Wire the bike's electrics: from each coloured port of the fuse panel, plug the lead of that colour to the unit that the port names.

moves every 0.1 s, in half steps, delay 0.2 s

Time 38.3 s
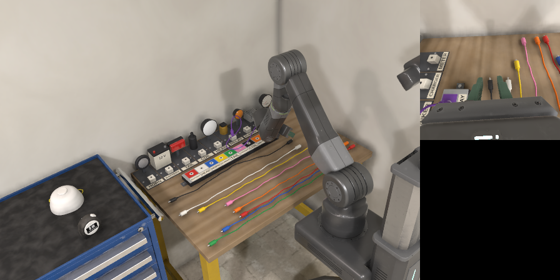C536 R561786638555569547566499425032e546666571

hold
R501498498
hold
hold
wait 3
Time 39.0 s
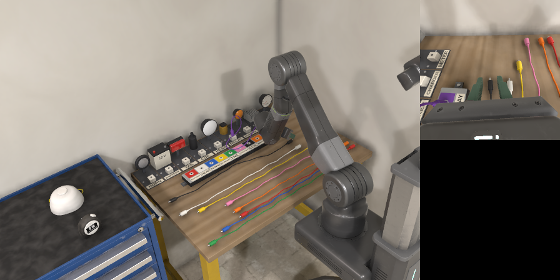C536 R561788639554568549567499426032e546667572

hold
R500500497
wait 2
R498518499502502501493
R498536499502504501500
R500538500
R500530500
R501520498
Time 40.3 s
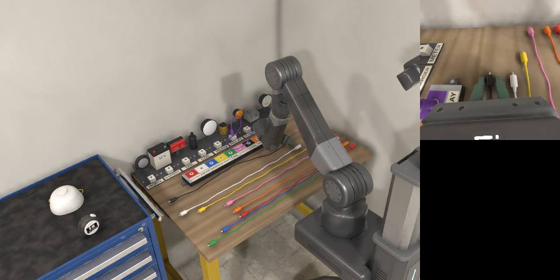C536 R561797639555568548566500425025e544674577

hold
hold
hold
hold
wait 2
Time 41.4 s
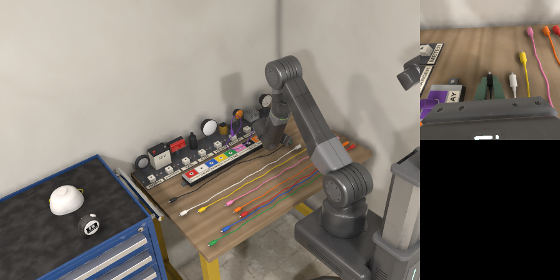C536 R561794638555570546564500423013e544672575

R490442490485520521500
R489438488484522523500
R487436487484524526500
R485438487483524527500
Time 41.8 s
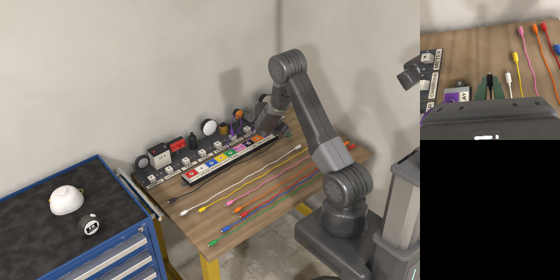C536 R558782637548582530553500415013e547662567

R482438488484522529500
R478440489487522528500
R473442488489522530500
R469444490489524530500
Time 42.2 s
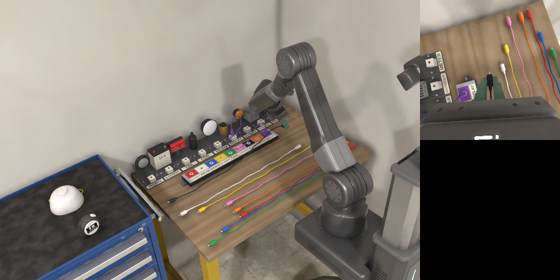C536 R554769634533594513537500407013e553654560

R464448494490524528500
R457454493492522529500
R450462495495522532500
R446470497496522530500
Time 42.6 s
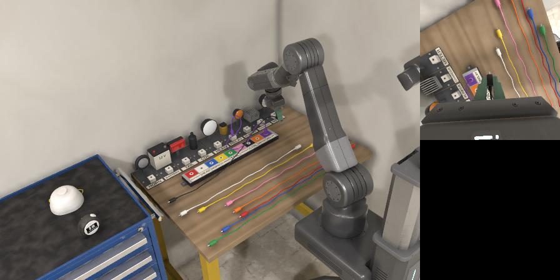C536 R546758633512599502520500402013e557650556

R440482500496522530500
R438494501497522532500
R441510503500524531500
R446524503500524531500
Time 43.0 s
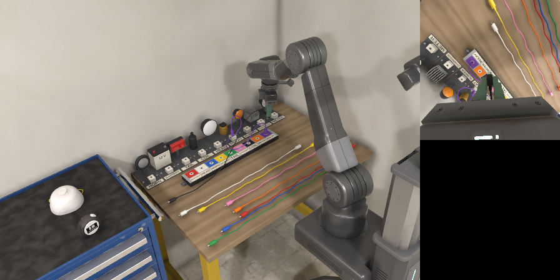C536 R532754633488599500503500400013e558649555

R453538503502522533500
R459546506505522532500
R466552503506522531500
R472556503506522531500
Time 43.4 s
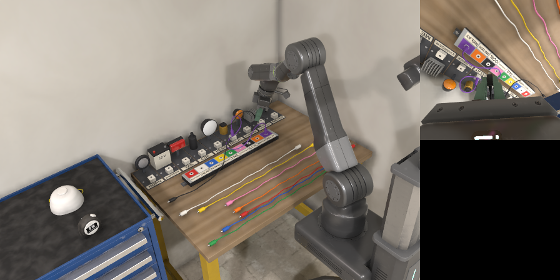C536 R521762635465594505485500401013e558651558

R478558505507522532500
R482558506509522530500
R487552503510520526500
R490544502509518523500
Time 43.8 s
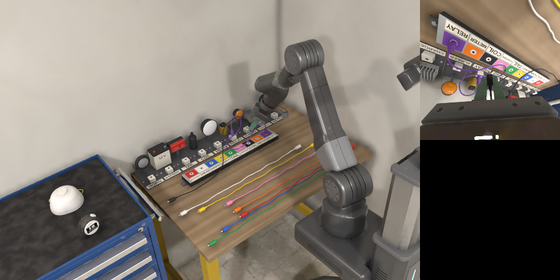C536 R516775636446582517469500405013e559655565

R492532501507512516500
R494522501504508511500
R498512499
R500504497
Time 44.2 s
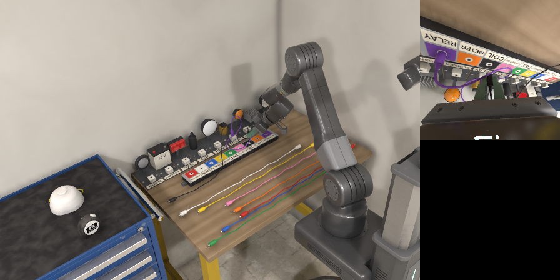C536 R514783637438574528459500409013e560660570

R500500497
hold
hold
R498506499
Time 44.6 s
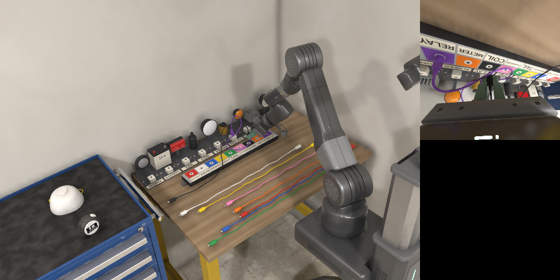C536 R514784637438573528459500409013e560660571

R497516500
R498516499
R500512497
R500516497
R500522497
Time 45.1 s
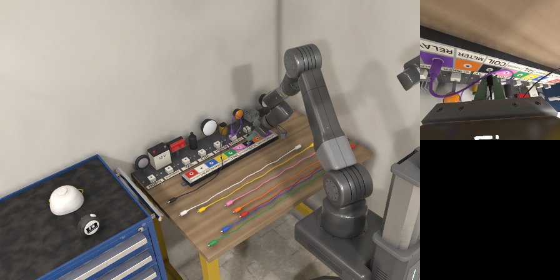C536 R514787637438573528459500409013e559663573

R501524498
R501530498
R501532498
hold
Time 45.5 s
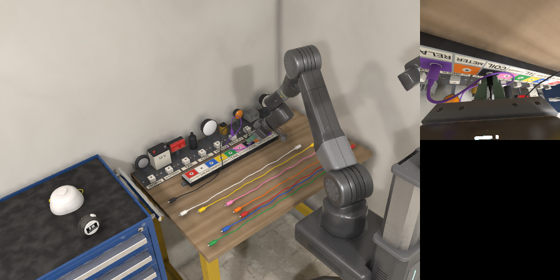C536 R514789637437572528459500409013e560665575

R500516500
R500506500
R500504500
hold
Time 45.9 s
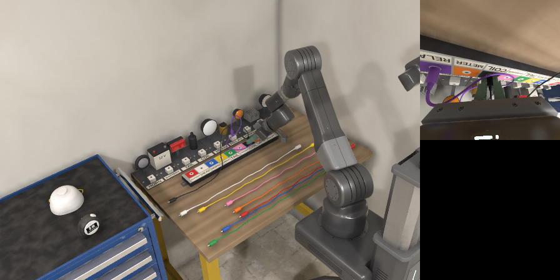C536 R514790637436572528459500409013e560665575

hold
R501498498500500500500
hold
hold
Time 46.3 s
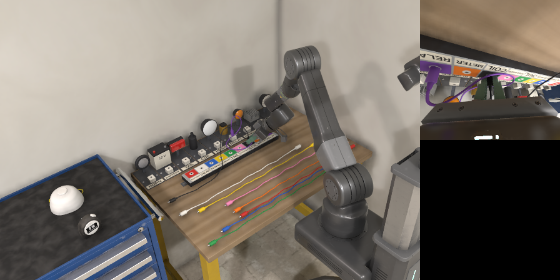C536 R514790637437573528459499409013e559665575

hold
R501498498500500500510
R501498498500500500509
hold
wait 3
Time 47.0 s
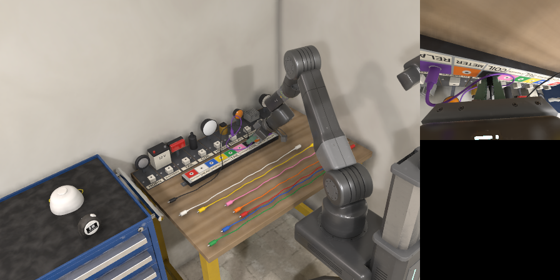C536 R514790637437573528459499409022e560665575

R501496498501500498510
R507486495
R512472492500502497500
R519456490498506496500
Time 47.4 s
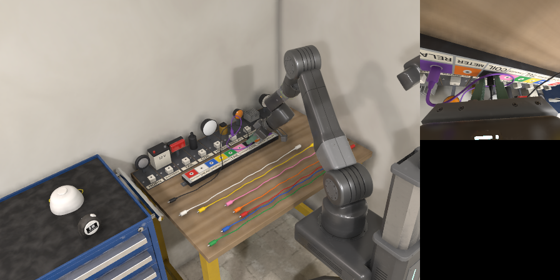C536 R514789637437573528459500409022e560664574

R524442486498512493500
R528432484495518488500
R528428482490524484500
R523426478488528483500
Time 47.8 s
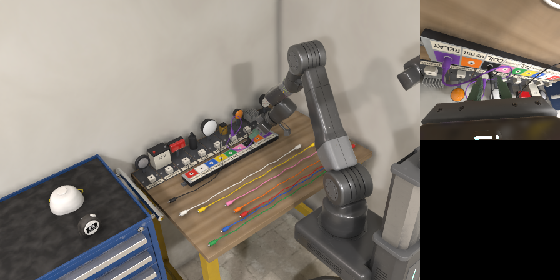C536 R520777634444577531451500413032e562653563

R514426473487530481500
R502428466487530481500
R487436459485530483500
R471448450484532485500
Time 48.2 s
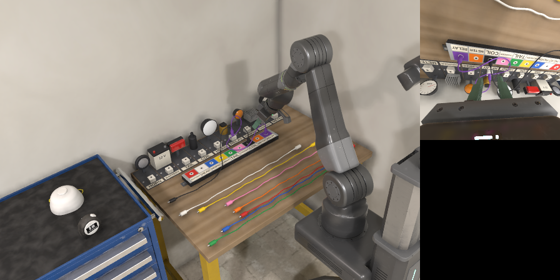C536 R523760629462586533433500426032e561643545

R456462446484532485500
R446476446483532486500
R441488449482532488500
R438498452480532489500
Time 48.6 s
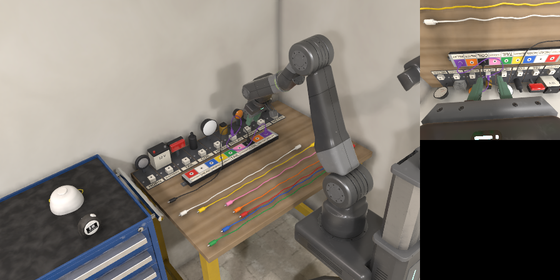C536 R514752617480594529417500444032e557639535

R436502452479532491500
R437502451478530492500
R437502451479530494500
R437500451479530494500
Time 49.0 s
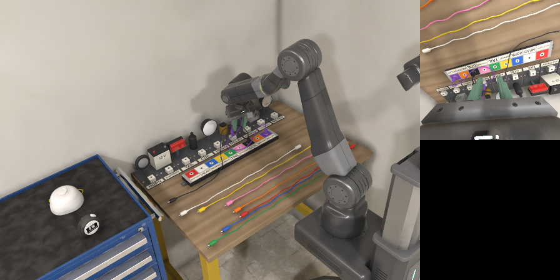C536 R499752607494598517406500465032e547642534

R437502451478530495500
R436502452477530497500
R437500451477530499500
R438500452479530501500
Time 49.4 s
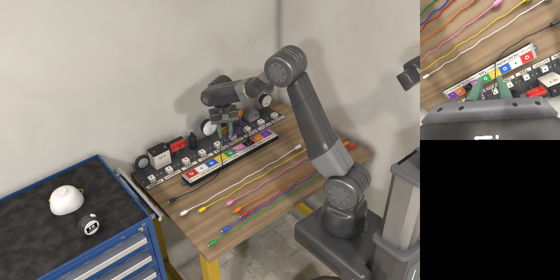C536 R485752596501600501401501488032e537647535

R438502452477530502500
R437502454477530502500
R437502454476530504500
R438502452478532505500
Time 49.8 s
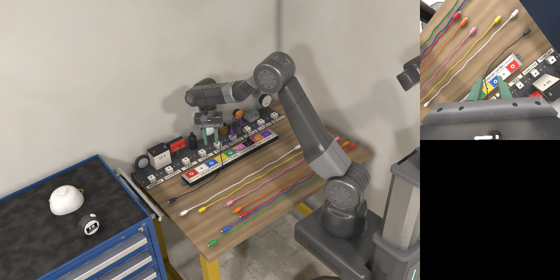C536 R470753586499599484401500512032e530652536

R438502452479532506500
R437506451478530508500
R440510453477530509500
R440518456478530511500
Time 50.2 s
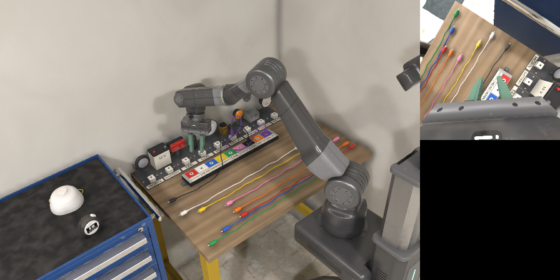C536 R456754575489595469406500535032e524656537

R442528458480530512500
R446538459481530513500
R452546464483530515500
R458554469483532515500
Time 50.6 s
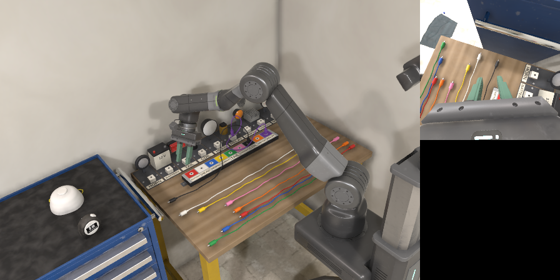C536 R442761565473587459417501556032e519660537

R465562474483532515500
R471568479485530516500
R477568484486530517500
R486562489489528517500
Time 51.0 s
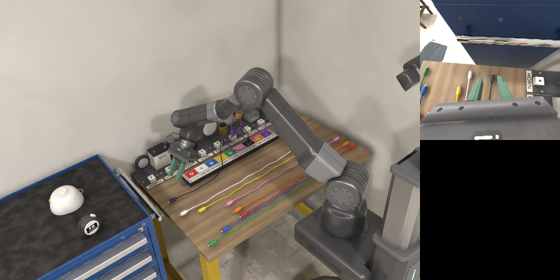C536 R433774559454578457433501574032e515666540

R491550492491522514500
R494536495494516511500
R497522497496510507500
R500512497
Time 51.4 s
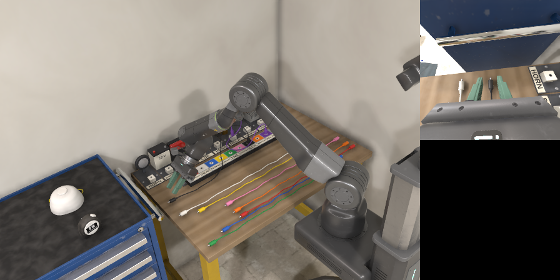C536 R430786557439569461447500584032e511671543

R501504498
R501500498
hold
hold
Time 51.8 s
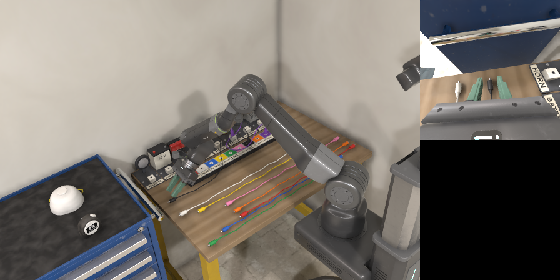C536 R429788557438568462448500585032e511672544

hold
hold
hold
R504496501
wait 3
R504518498500498500493
R505534497500496500500
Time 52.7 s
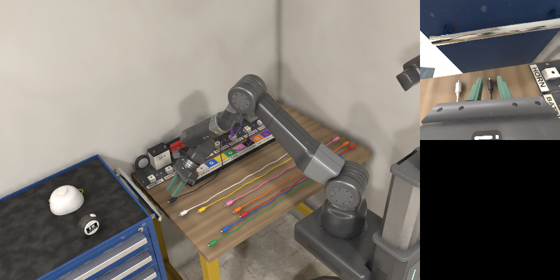C536 R430788557438568462448500585032e511672544

R504536495
R503528497
R503518500
R503510500
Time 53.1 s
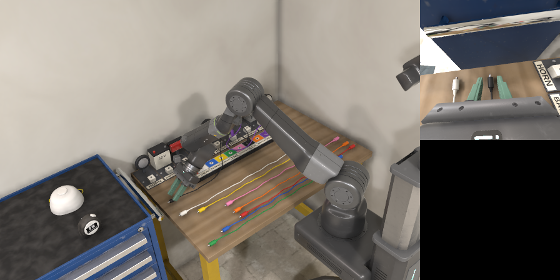C536 R430795556439569461446500584025e508677546

hold
hold
R503498500500500500475
hold
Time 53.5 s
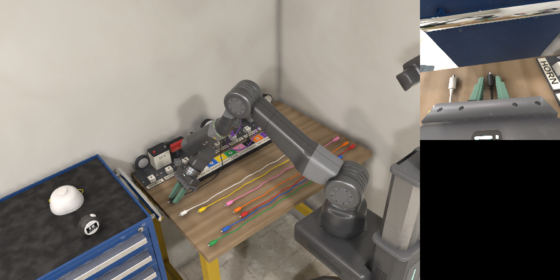C536 R430797556439568461446500584025e507678546

hold
hold
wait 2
R506480502501498498500
R509460505504496495500
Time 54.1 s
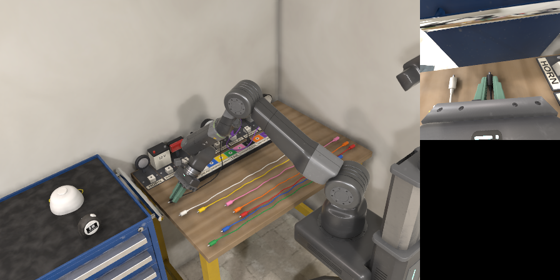C536 R430797556439569461446501584013e507678546

R515438507509490489500
R519422508514484483500
R525408513518482478500
R533402514519480477500
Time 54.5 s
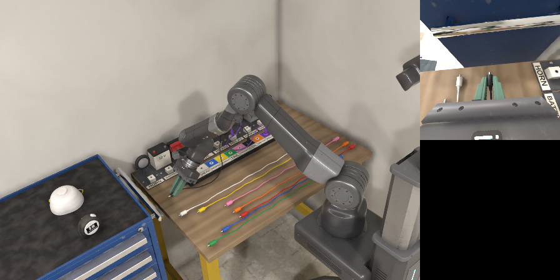C536 R433785558447576461440500580013e512669541

R545404514519478477500
R560412515522478476500
R575424515523478478500
R588438512522478479500
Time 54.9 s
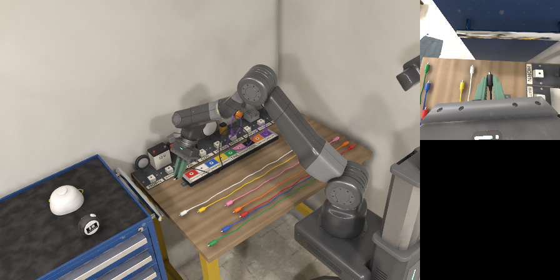C536 R442764561468589467428500570013e521657533

R596456512524478481500
R602470514526478480500
R603480519526478480500
R598484531525478482500
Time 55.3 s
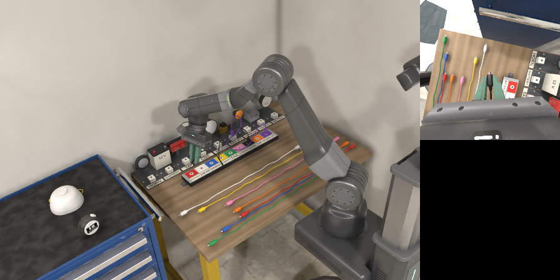C536 R463754565486597481418499557013e533647526

R577488558527476483500
R549490582528476484500
R512494595529478487500
R483498600530478488500
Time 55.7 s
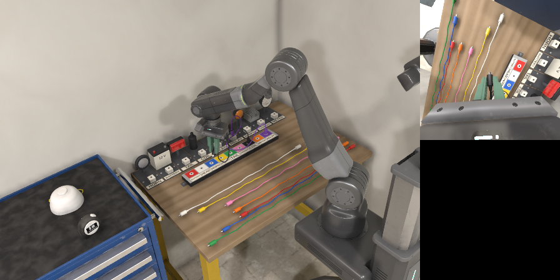C536 R479750577500600500409500542013e538643525

R463502599530478488500
R454506597530478491500
R454514594532478493500
R457526591531478494500
